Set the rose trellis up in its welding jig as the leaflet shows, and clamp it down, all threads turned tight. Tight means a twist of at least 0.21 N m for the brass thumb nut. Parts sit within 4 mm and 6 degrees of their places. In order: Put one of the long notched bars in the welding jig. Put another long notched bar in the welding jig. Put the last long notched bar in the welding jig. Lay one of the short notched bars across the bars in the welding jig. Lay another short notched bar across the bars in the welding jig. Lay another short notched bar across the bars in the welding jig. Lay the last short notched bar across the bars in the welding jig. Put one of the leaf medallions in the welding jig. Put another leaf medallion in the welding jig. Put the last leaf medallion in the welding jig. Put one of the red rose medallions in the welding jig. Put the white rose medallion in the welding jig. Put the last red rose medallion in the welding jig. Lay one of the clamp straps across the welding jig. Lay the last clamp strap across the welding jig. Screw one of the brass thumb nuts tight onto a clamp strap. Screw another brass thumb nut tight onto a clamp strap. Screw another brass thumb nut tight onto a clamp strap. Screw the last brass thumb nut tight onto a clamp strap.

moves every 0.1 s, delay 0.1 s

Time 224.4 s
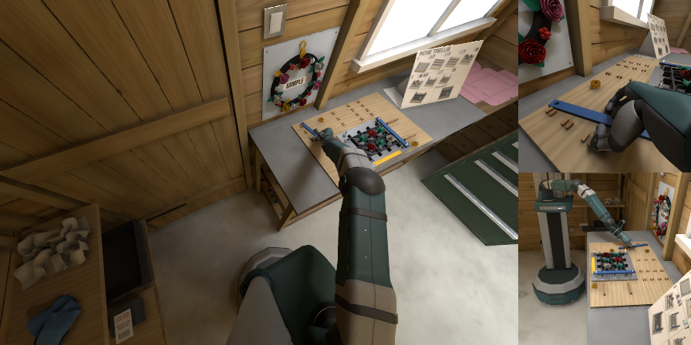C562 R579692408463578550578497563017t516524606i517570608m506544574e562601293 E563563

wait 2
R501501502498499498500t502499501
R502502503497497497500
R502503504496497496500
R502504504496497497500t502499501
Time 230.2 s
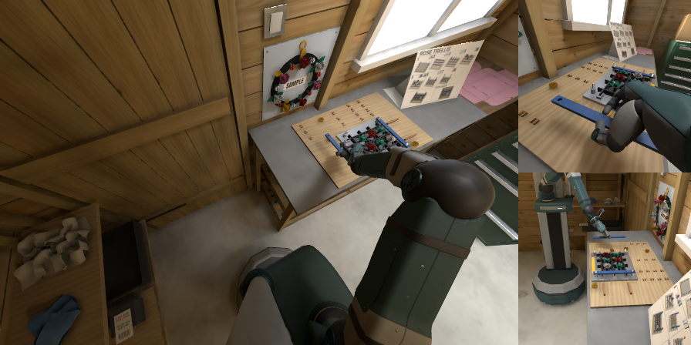C563 R598674369471582549585499552007t519531608i518560609m507545563e570563275 E563563

B532500498
R503501501 B546500497
B553500497
R500499500 B552500497
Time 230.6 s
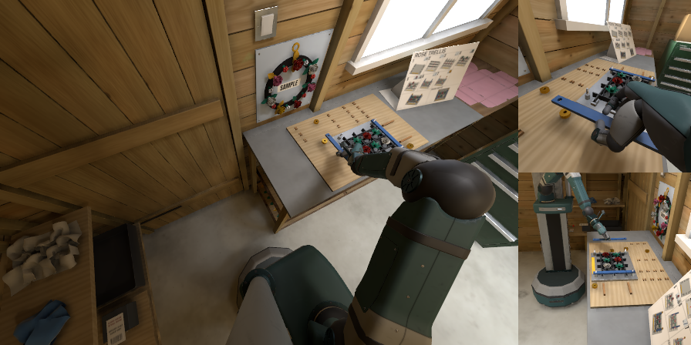C562 R598674369471582549585499552007t519531608i518560609m507545563e570563275 E563563

B544500497
B531500497
B515500499
hold
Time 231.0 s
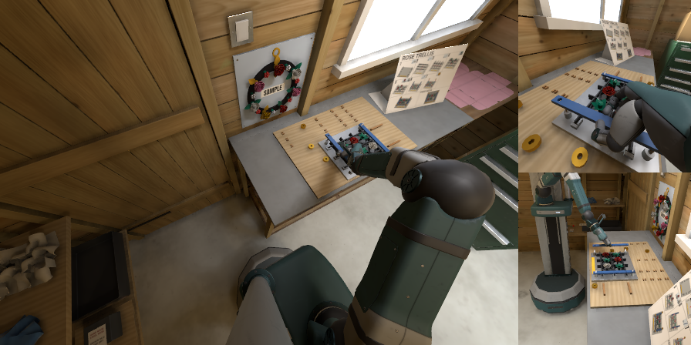C563 R597674369471582549585499552007t519531608i518560609m507545563e569563275 E563563

hold
hold
hold
hold
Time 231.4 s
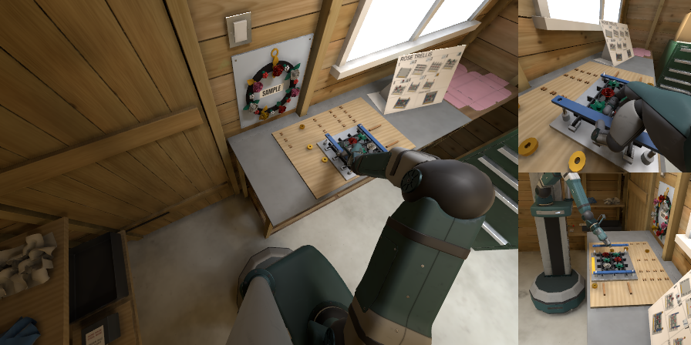C563 R598674369471582549585499552007t519531608i518560609m507545563e570563275 E563563

hold
R501507499
R503515500500501500500
R503515500
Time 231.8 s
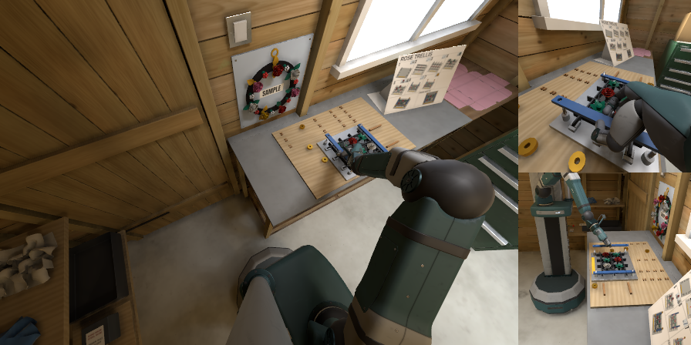C562 R598675369471582549585499552007t519531608i518560609m507545563e570564276 E563563

R501509500
R500506499
R500506499
R500507500
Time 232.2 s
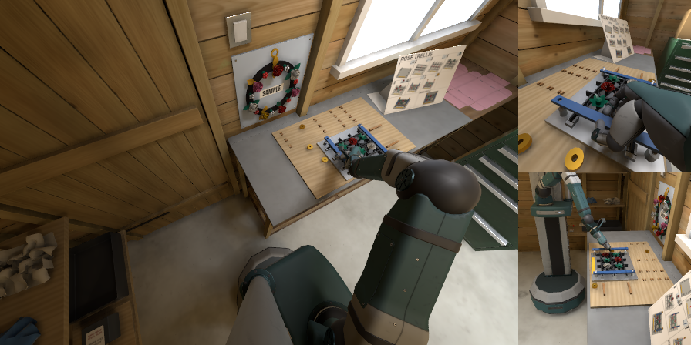C562 R599680369471582549586499552007t519531608i518560609m507545563e571568278 E563563

R500508499
R500509499
R500508500
R500504500
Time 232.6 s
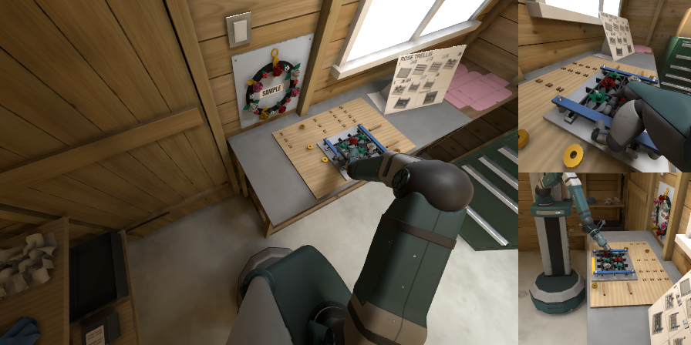C562 R599684369471582549586499552007t519531608i518560609m507545563e572570279 E563563

hold
hold
R500502500
hold
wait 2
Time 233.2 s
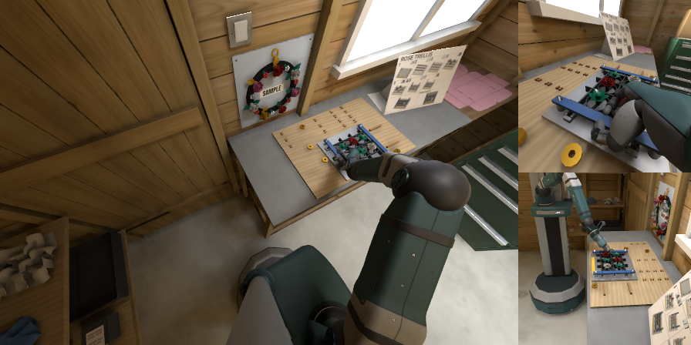C562 R599684369472582549586498552006t520530609i518560609m506544562e573571279 E563563

Rt500513493i502488494
Rt499500500i500499500m500500501
Rt500498500i500502500m500500501
R499503501t500495501i500505500m500501500
Rt499493500i499509499m500500502
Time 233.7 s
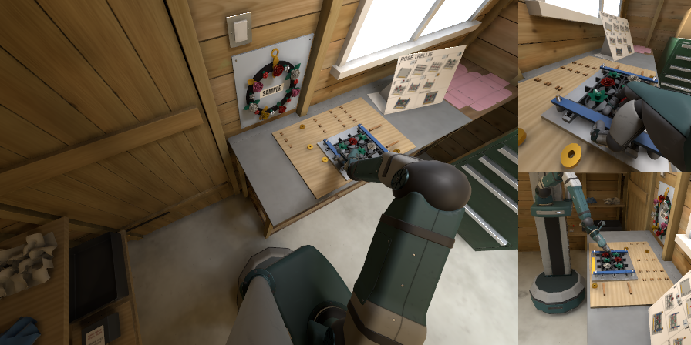C562 R599684369472582549586498552008t519529609i518560609m506544561e573571279 E563563

R498500501t499496498i499506499m500500508
R497490501t498500498m500499509
R498479501t499503498m500501514
R498474501500500501500m500501510
